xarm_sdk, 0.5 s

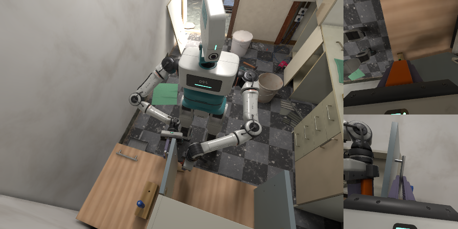R 568 -86 259, 95 16 26, 16 -99 1, 11. L 543 10 132, 0 -20 -98, 100 0 0, 42. Base. Camera 877 104 1187, -51 -23 -83, -32 94 -6
right.set_servo_cartesian([568.2, -86.4, 259.0, 1.1, -74.7, -171.8])
right.set_gripper_position(74)
left.set_servo_cartesian([542.8, 9.7, 132.2, -180.0, 11.6, 89.8])
left.set_gripper_position(278)
base.move(0.0, 0.0, 0.0)

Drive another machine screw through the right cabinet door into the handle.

right.set_servo_cartesian([568.9, -86.4, 259.1, 1.3, -74.8, -172.1])
right.set_gripper_position(1)
left.set_servo_cartesian([543.2, 11.2, 155.1, -179.8, 11.1, 89.9])
left.set_gripper_position(212)
